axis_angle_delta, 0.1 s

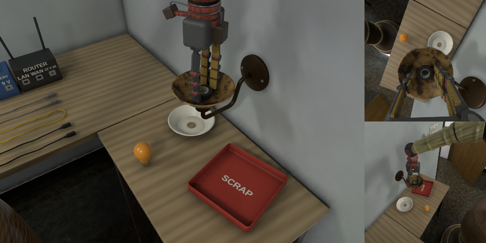R 621 237 249, -1 1 -100, 72 70 0, 53. Camera 438 -292 662, 17 71 -68, 96 -27 -5

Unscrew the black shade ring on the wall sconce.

position: 0.0 0.0 0.0; rotation: -0.02 0.03 -1.00 20.3
